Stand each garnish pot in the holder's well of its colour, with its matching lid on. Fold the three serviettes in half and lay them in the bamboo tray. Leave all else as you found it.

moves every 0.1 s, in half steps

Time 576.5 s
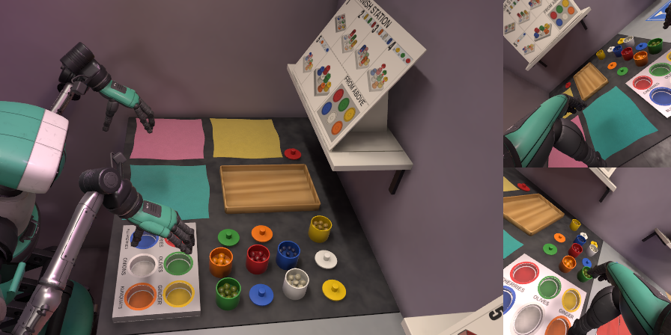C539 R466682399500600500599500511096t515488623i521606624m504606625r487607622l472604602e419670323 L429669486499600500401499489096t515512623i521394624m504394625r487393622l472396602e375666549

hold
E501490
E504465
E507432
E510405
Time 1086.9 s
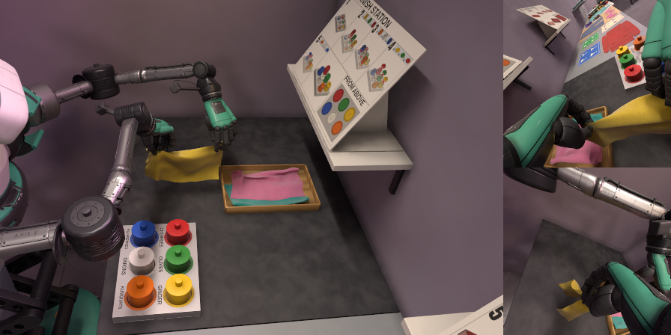C539 R447686486501600503535497594000t515546621i520559625m504562625r487556622l472558609e441648377 L490686495504600493449508586000t514455622i521444626m504444624r487448622l473446609e398660533

hold
hold
hold
hold
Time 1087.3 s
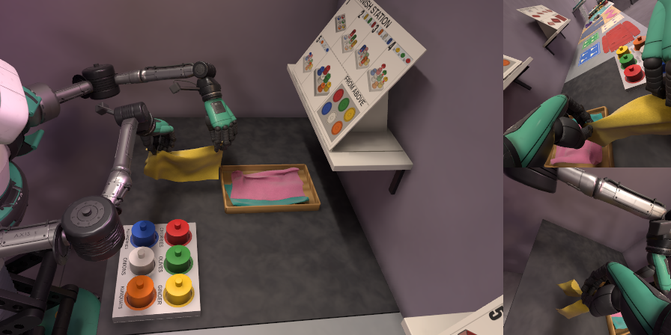C539 R447685486501600503535497594000t515546621i520559625m504562625r487556622l472558609e441648377 L490686495504600493449508586000t514455622i521444626m504444624r487448622l473446609e398660533

hold
hold
hold
hold
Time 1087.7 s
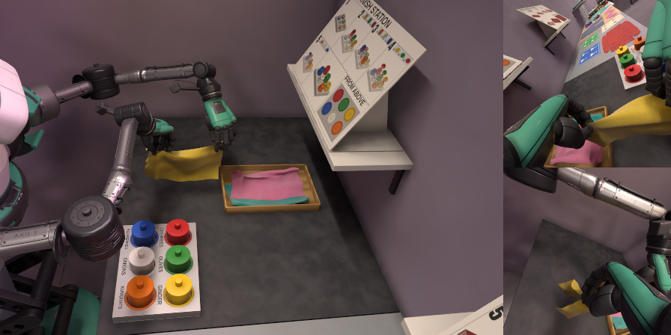C539 R447685486501600503535497594000t515546621i520559625m504562625r487556622l472558609e441648377 L490686495504600493449508586000t514455622i521444626m504444624r487448622l473446609e398660533

hold
hold
hold
hold
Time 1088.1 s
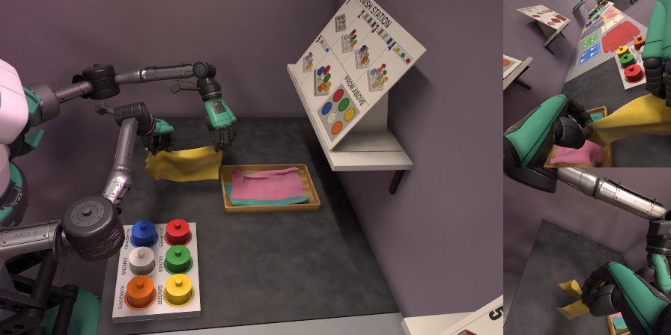C539 R447685486501600503535497594000t515546621i520559625m504562625r487556622l472558609e441648377 L490686495504600493449508586000t514455622i521444626m504444624r487448622l473446609e398660533

hold
hold
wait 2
R503500499501502498500 L505500499498498499500
R509500501503504499500 L511498497495496497500
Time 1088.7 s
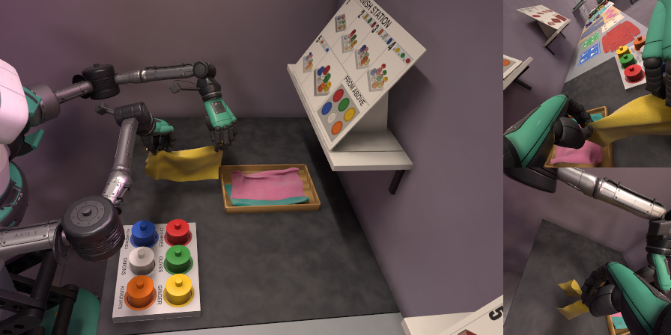C539 R447685486502600504535496594000t515546621i520559625m504562625r487556622l472558609e441648377 L490685495504600492449509585000t514455622i521444626m504444624r487448622l473446609e398660533

R513498501503506499500 L516498496493492496500
R518498501503508499500 L519498495491490495500
R521498501505510499500 L521498496492490493500
R521498501505510499500 L521496496491490492500
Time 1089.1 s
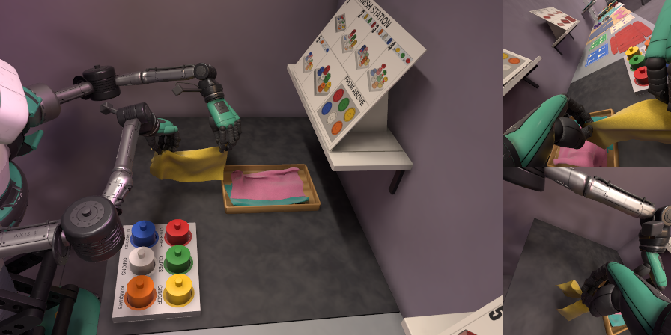C539 R451685486503600506540493591000t515546621i520559625m504562625r487556622l472558609e441648376 L494685494508599487444515582000t514455622i521444626m504444624r487448622l473446609e399661533

R520498503504510498500 L520496494491490492500e499500502
R521498504504508498500 L520496494492492493500
R517498503504506498500 L516498496494494494500
R512500500503506499500 L511500497495494497500
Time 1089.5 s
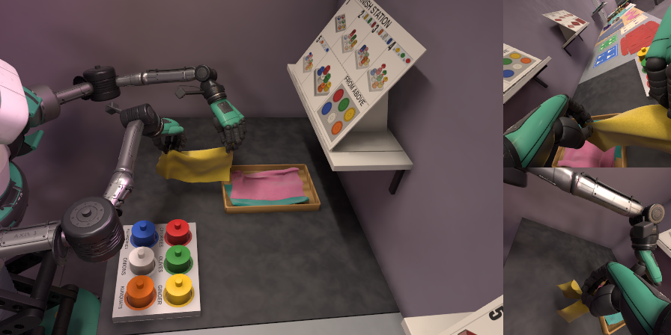C539 R455684487505600509545490589000t515546621i520559625m504562625r487556622l472558609e441648376 L498684492514597482440522577000t515455622i521444626m504444624r487448622l473446609e399662533

R505500499 L505500499497496498500
hold
hold
hold
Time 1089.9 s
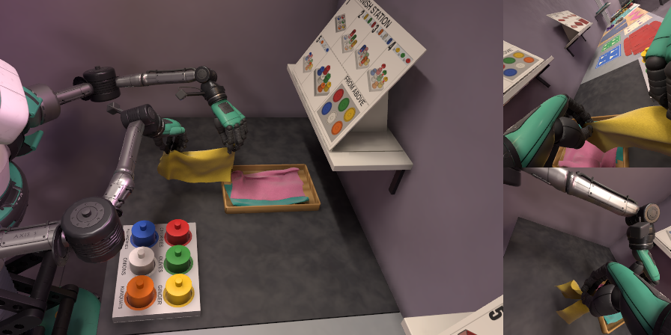C539 R456684487505599509547490588000t515546621i520559625m504562625r487556622l472558609e441648376 L499685492515597481439524576000t515455622i521444626m504444624r487448622l473446609e399662533

L500498500
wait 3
R498498499
B502502500
B508508500
B516517500
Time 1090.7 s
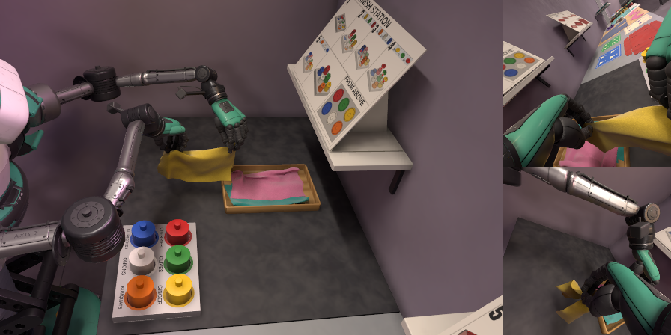C539 R456684487505599510547489588000t515546621i520559625m504562625r487556622l472558609e442648377 L500684493515597481439524576000t515455622i521444626m504444624r487448622l473446609e400662534

B524525500
B528530500
B529531500
B527529499
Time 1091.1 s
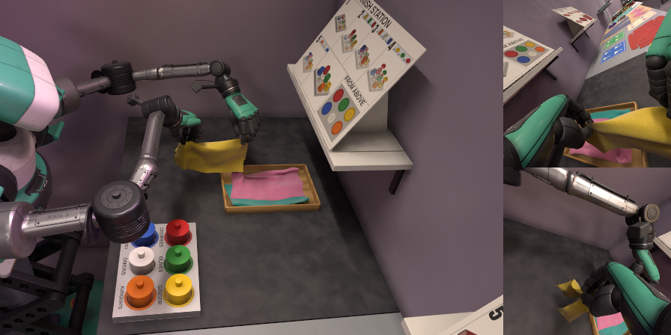C539 R467685501505599509547490588000t515546621i520559625m504562625r487556622l472558609e452648390 L510685507515597481439524576000t515455622i521444626m504444624r487448622l473446609e409662547

B522523499
B514515500
R496498495 B507506500
B507501500
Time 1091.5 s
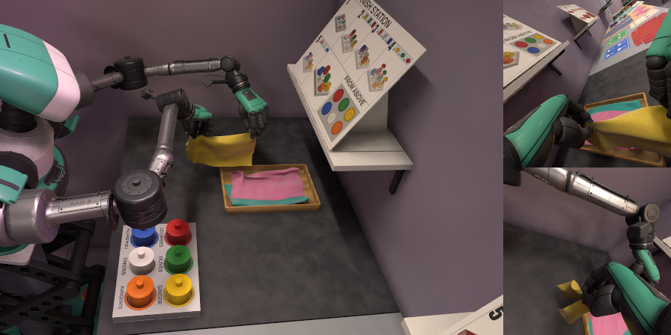C539 R472685509505599509547490588000t515546621i520559625m504562625r487556622l472558609e457648397 L516685514514597481439524576000t515455622i521444626m504444624r487448622l473446609e415662554

B513500500
B521500500
B527500499
B530500499
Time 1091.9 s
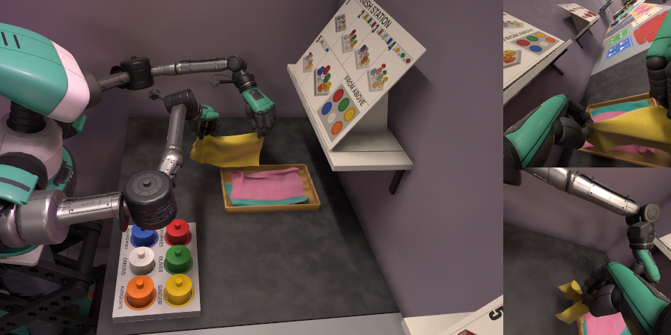C539 R480685509505599509547490588000t515546621i520559625m504562625r487556622l472558609e465648398 L523684514515597481439524576000t515455622i521444626m504444624r487448622l473446609e423662555

B530500499
B528500499
B523500499
B516500500
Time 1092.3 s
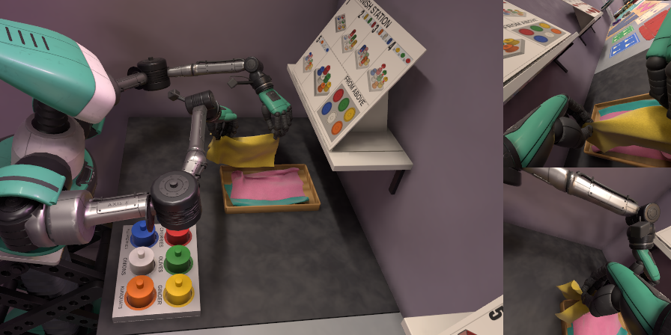C539 R492685510505599509547490587000t515546621i520559625m504562625r487556622l472558609e476648399 L535685515515597481440524576000t515455622i521444626m504444624r487448622l473446609e435662556

hold
hold
hold
hold
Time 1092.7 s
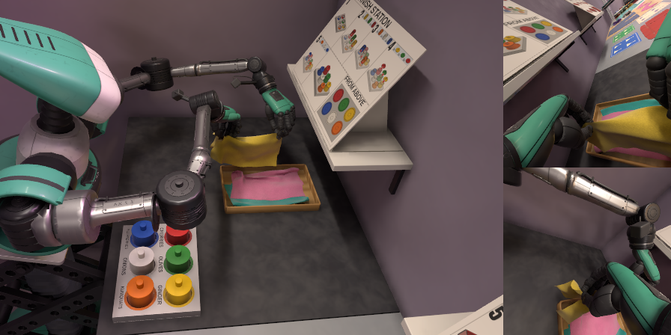C539 R493684510505599509547489588000t515546621i520559625m504562625r487556622l472558609e478648399 L536684515515597481440524576000t515455622i521444626m504444624r487448622l473446609e437662557

hold
hold
hold
hold
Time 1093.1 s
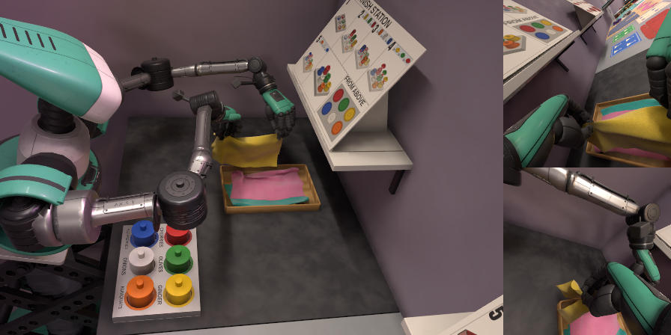C539 R493685510505599509547490588000t515546621i520559625m504562625r487556622l472558609e478648399 L537685515515597481440524576000t515455622i521444626m504444624r487448622l473446609e437662557

L498498499
hold
hold
hold
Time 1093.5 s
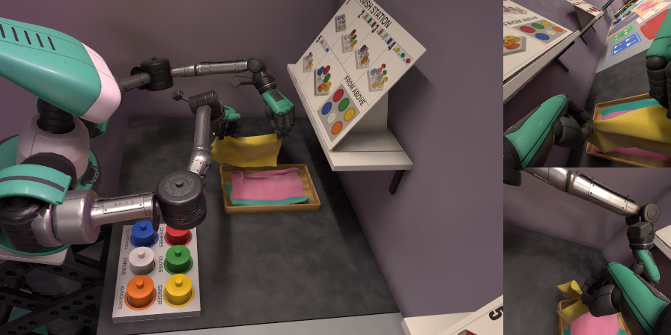C539 R493685510505599509547490588000t515546621i520559625m504562625r487556622l472558609e478648399 L537685515515597481440524576000t515455622i521444626m504444624r487448622l473446609e436662557

hold
R505500499503500499500 L502498501496500495500
R514500499504500498500 L508500502492498493500
R523500497508500495500 L512502503487496490500
R528500496510500495500 L518502501485496486500
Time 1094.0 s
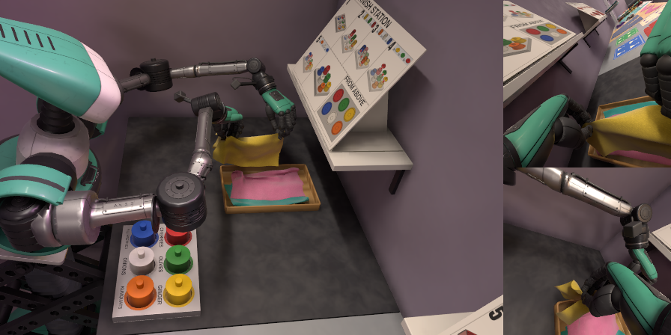C539 R496685510507599512547486587000t515546621i520559625m504562625r487556622l472558609e478649398 L538685515519595476440531574000t514455622i521444626m504444624r487448622l473446609e436664557

R532502493510500495500 L521502501485498486500
R529502494510500495500 L523502497485498486500
R532502493510500495500 L525504497485498486500
R532504493509500496500 L529504499485496486500
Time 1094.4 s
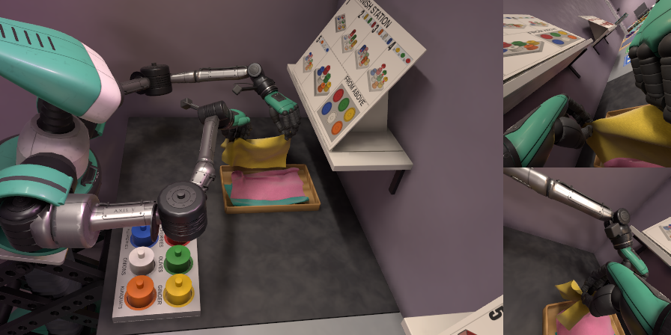C539 R502685509510598519546478586000t515546621i520559625m504562625r487556622l472558609e479651394 L544685515529590466442544568000t514455622i521444626m504444624r487448622l473446609e436668556

R536504494508502495500 L534506497485496486500
R535506493508502495500 L541510494485498486500
R530508492508500495500 L542510492487498487500
R525510489507500497500 L538512488490498489500
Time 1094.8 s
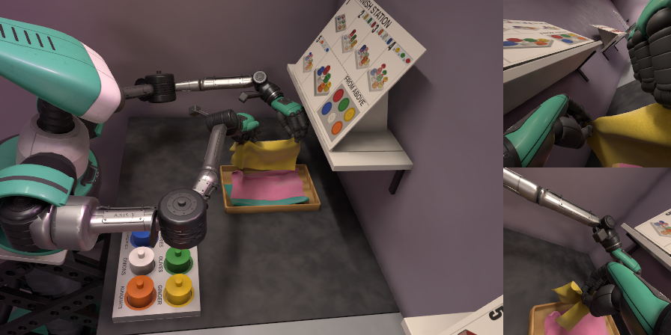C539 R510686508513596524546472584000t515546621i520559625m504562625r487556622l472558609e479654392 L552686514537582457446557562000t515455622i521444626m504444624r487448622l473446609e440672552

R514512488 L523514481
R505514487500500500500 L512518477
R503520488497500501500 L506520471505498503500
R503526488496500502500 L505524468509500508500
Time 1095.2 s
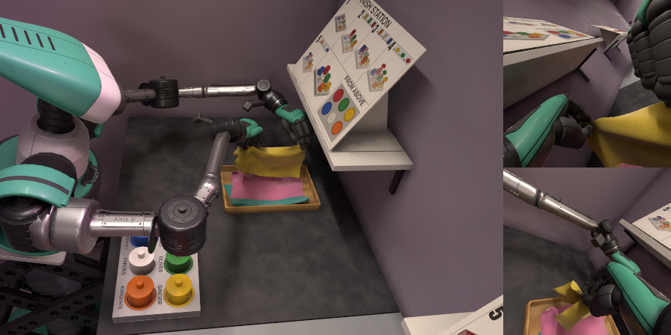C539 R512690505514596525546471584000t515546621i520559625m504561625r487556622l472558609e480656389 L555690509539581457446558561000t515455622i521444626m504444624r487448622l473446609e443675549

R503524488496500502500 L506520471509500508500
R501518491 L505516480508500507500e510488495
R499508495497500501500 L502508489
R497502498
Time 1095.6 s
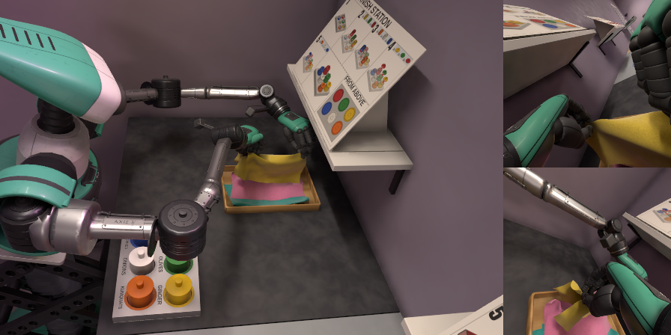C539 R513694503513596523546474585000t515546621i520559625m504561625r487556622l472558609e480657388 L556694504535585461443552564000t515455622i521444626m504444624r487448622l473446609e445673547

L500500500502500501500
hold
hold
hold
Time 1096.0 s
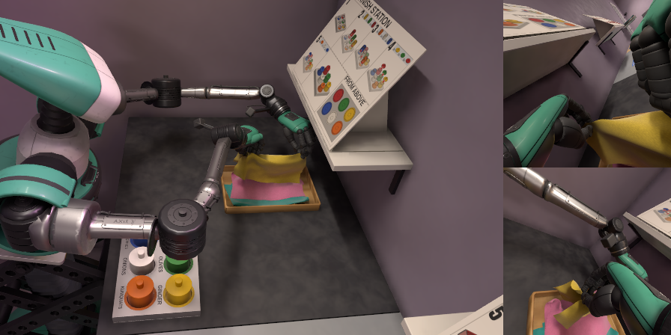C539 R512694503513597523546474585000t515546621i520559625m504561625r487556622l472558609e480657388 L556694504534586462443551564000t515455622i521444626m504444624r487448621l473446609e445673547

hold
hold
hold
hold
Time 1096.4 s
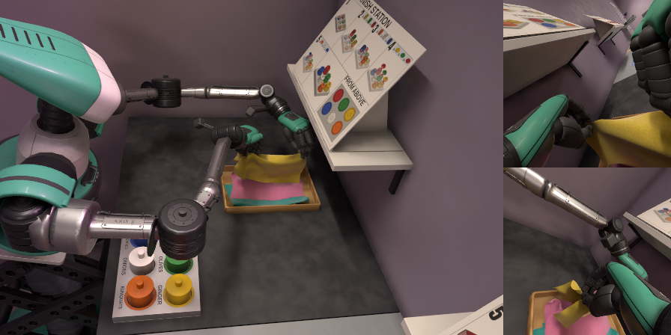C539 R512694503513597523546474585000t515546621i520559625m504561625r487556622l472558609e480657388 L556694504534586462443551564000t515455622i521444626m504444624r487448621l473446609e445673547

R498492508503500499500 L497490505497500498500
R496486519 L495480513492500493500
R491484530505500499500 L493474524491502492500
R492488537507500497500 L493476531491502492500
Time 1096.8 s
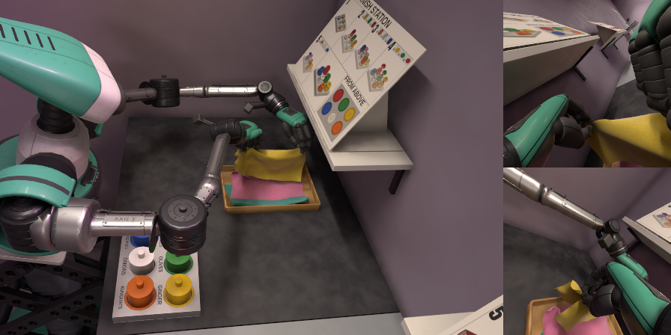C539 R512691508514596525546471584000t515546621i520558625m504560624r487556622l472558609e480657391 L555690508537582457446557562000t515455622i521444626m504444624r487448622l473446609e444673548

R493494543 L493482535494502494500
R494498545504500498500r500499500l500499500 L493492538
R491500550 L492498544
R492502551504500498500 L492498549
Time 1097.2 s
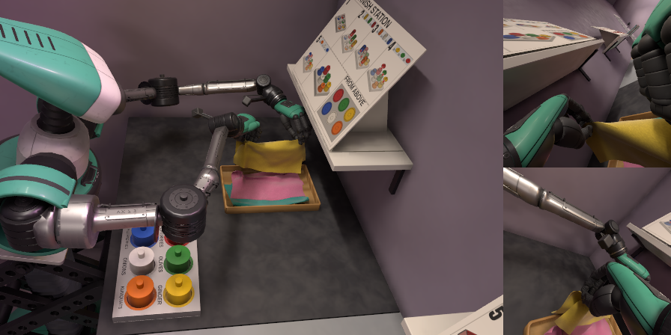C539 R510691518515595527545469584000t515546621i520558625m504559624r487555622l472557609e479657399 L554688516539581456447559561000t515455622i521444626m504444624r487448622l473446609e443673549

R493502547 L492500549
R494504541 L494500545
R497508533 L494500541
R496514526 L494500536
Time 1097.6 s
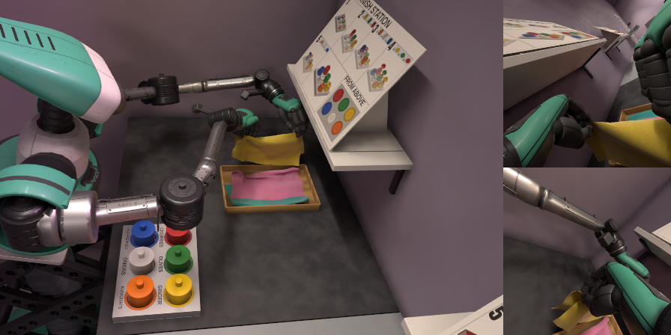C539 R509693526515595528545468583000t516546621i520558625m504559624r487555622l472557609e477657408 L553689526539581456447559561000t515455622i521444626m504444624r487448621l473446609e443673550

R498526520 L496510530502500504500
R498536515500500500500 L498522522506500506500
R498536511 L499526513508500507500
R500528504499500502500 L499522506508500507500
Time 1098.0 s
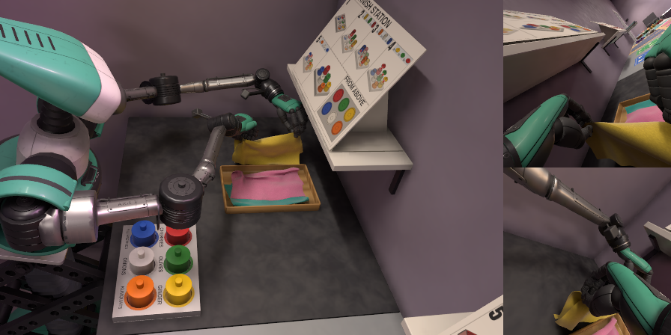C539 R509700529515595528545468583000t516546621i520558625m504559624r487555622l472557609e475661411 L553693530536584459445555563000t515455622i521444626m504444624r487448622l473446609e444672549

L499512502
R500502500
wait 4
R500500500
hold
hold
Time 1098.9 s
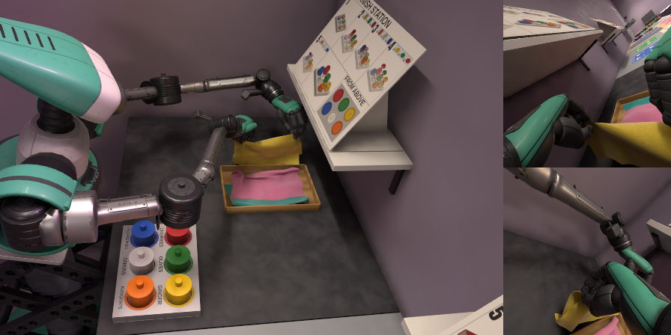C539 R510701529514595528545469584000t516546621i520558625m504559624r487555622l472557609e475661412 L553694530535585460445553564000t515455622i521444626m504444624r487448621l473446609e444672548

R500498500
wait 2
R500492500498500499500 L499496502
R500484500497500501500 L498492503498500499500
R501476498497500501500 L497486505498500496500
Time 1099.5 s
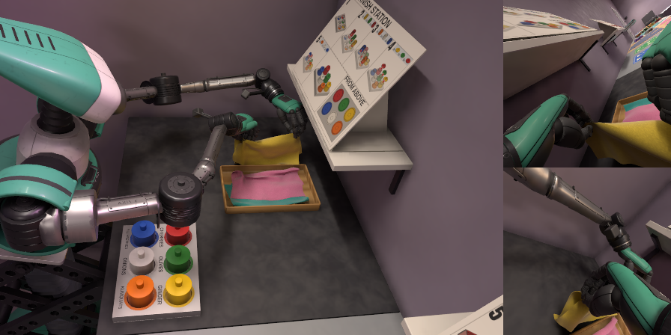C539 R510699529514595526545470584000t516546621i520558625m504559624r487555622l472557609e475660412 L553693531535584459445554564000t515455622i521444626m504444624r487448621l473446609e444671548

R501472498496500502500 L498484508498500496500e497492505
R499468497496500502500 L497482510495500497500e497490505
R499470497495500501500 L497482510495500497500
R499474497 L496486507
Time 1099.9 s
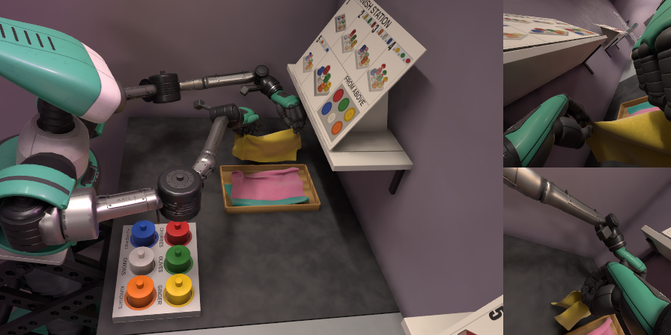C539 R510693528513596523546473585000t516547621i520558625m504559624r487555622l472557609e475657413 L552690532537582457446557562000t515455622i521444626m504444624r487448622l473446609e444670549

R498482499497500501500 L498490503499500497500
R500490500e499488502
hold
hold
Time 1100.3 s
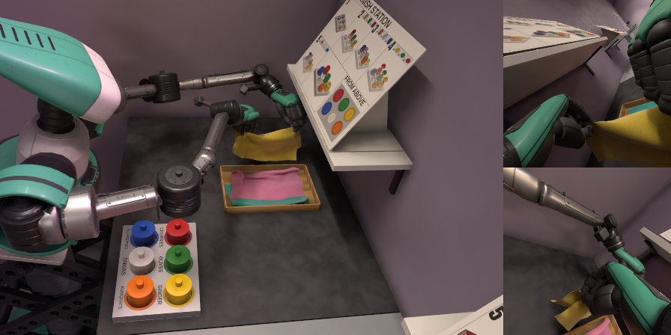C539 R510691528513597523546474585000t516547621i520558625m504559624r487555622l472557609e475654414 L552689533538582457447557562000t515455622i521444626m504444624r487448621l473446609e443670550

hold
hold
hold
hold
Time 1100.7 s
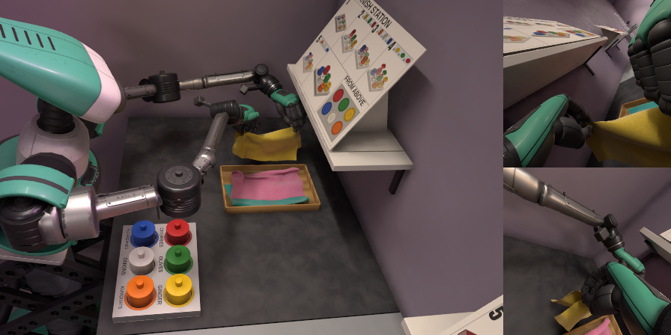C539 R510691528513597523546474585000t516547621i520558625m504559624r487555622l472557609e475654414 L552689533538582457447557562000t515455622i521444626m504444624r487448621l473446609e443670550

hold
hold
L500498500
hold
